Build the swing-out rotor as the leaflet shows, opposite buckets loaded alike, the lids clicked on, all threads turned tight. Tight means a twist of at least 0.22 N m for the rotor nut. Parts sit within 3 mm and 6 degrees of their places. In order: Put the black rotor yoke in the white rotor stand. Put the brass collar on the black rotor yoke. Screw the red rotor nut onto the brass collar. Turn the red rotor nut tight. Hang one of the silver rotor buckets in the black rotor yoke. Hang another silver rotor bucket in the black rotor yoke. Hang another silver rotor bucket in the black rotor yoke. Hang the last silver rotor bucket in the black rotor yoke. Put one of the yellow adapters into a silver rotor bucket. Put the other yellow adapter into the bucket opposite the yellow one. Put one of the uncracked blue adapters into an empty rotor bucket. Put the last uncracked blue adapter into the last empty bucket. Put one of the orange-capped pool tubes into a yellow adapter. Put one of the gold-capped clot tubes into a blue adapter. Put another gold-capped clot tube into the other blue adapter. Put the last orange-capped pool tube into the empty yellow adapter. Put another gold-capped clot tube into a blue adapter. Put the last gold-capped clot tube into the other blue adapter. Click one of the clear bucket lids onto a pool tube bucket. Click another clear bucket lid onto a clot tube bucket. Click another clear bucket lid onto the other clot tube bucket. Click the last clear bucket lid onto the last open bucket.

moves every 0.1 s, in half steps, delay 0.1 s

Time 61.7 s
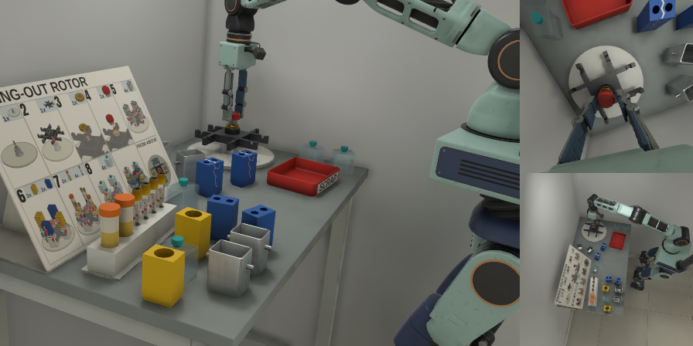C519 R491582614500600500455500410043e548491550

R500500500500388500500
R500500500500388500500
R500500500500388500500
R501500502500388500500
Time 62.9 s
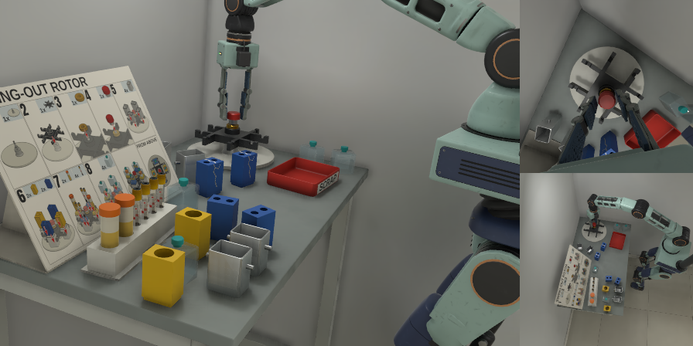C519 R491582614500600500587500550043e554487558

R500500500500390500500
R500500500500390500500
R500500500500388500500
R500500500500388500500
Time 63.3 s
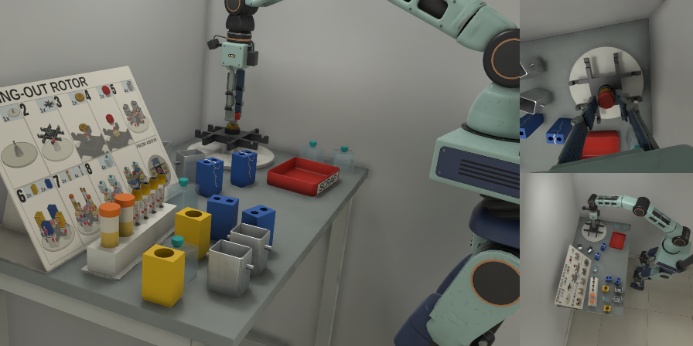C519 R491582614500600500520500598043e557486562

R500500500500388500500
R500500500500390500500
R500500500500390500500
R500502500500390500500
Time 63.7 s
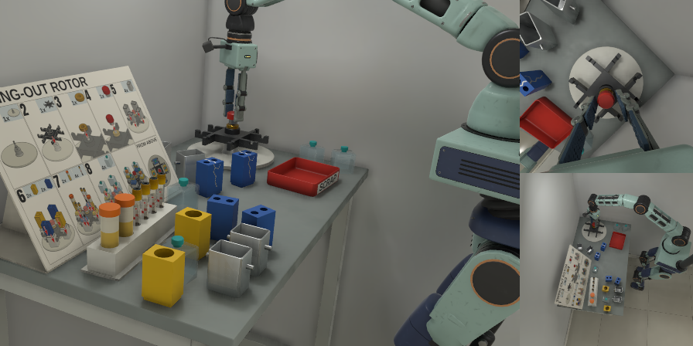C519 R491582614500600500439500579043e560486565

R500500500500388500500
R500500500500388500500
R500500500500388500500
R501500502500388500500
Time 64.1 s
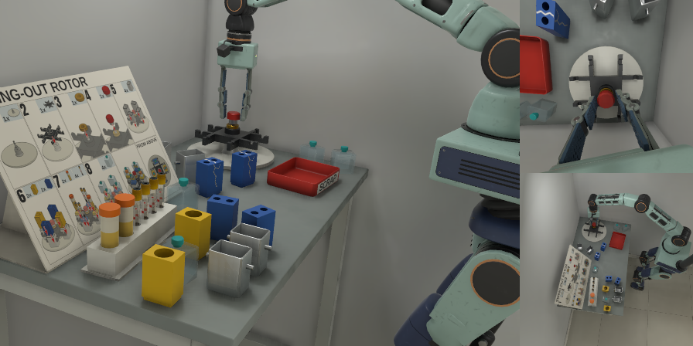C519 R491582614500600500400500507043e562487569

R500500500500394500500
R500500500500420500500
R500500500500452500481
R500500500500478500500
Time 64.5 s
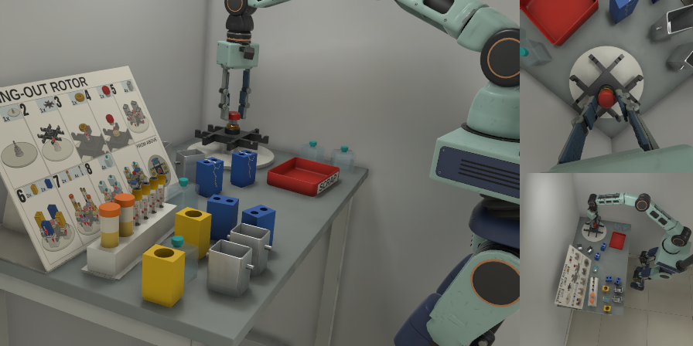C519 R491582614500600500423500436043e564489571

hold
hold
hold
hold
